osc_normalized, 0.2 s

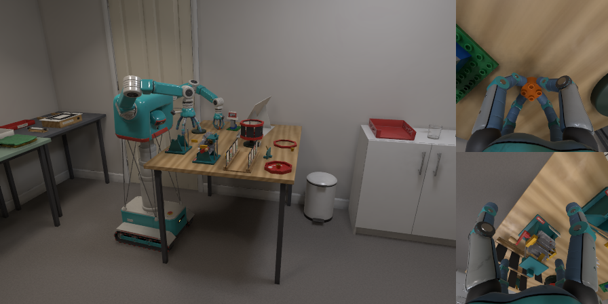R 475 -277 225, -1 0 -100, 0 100 0, 126, tips 0 -73 123, 72 0 123, 0 72 123, -72 0 123. L 372 501 19, 0 1 -100, 0 -100 -1, 25, tips 0 19 122, 20 0 122, 0 -20 122, -19 0 121. Base. Camera 1242 -1844 714, -30 89 -34, 95 32 0

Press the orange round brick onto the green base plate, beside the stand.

[0.000, 0.000, 0.000, 0.000, 0.000, 0.000, -1.00, 0.000, 0.000, 0.000, 0.000, 0.000, 0.000, 0.000, 0.000, 0.000, 0.000, 0.000, 0.000, 0.000, 0.000, 0.000, 0.000, 0.000, 0.000, 0.83, 0.000, 0.000, 0.000, 0.000, 0.000, 0.000, 0.000, 0.000, 0.000, 0.000, 0.000, 0.000, 0.000, 0.000, 0.000]
